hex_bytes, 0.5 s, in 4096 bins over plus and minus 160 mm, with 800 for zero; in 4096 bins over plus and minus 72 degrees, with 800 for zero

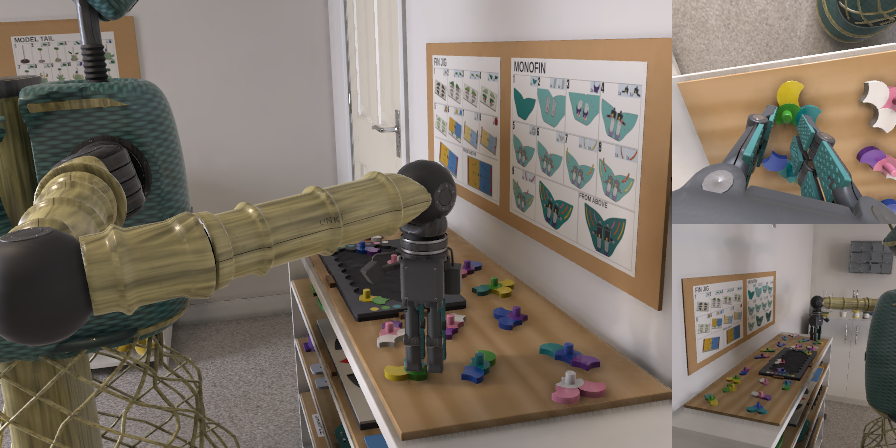R 104 431 894, 0 100 0, 24 0 97, 30. Base. Camera 479, -1 26 97, 100 5 0

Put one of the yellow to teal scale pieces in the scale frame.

801805847800800800CD9800800800
